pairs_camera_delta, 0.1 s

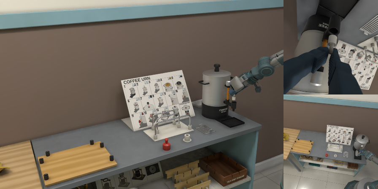R 508 -11 1606, -45 52 73, -78 18 -60, 6. Base. Camera 1550, -4 -94 -33

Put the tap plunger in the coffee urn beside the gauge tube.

position x=+0 y=+1 z=+1 grip=-6
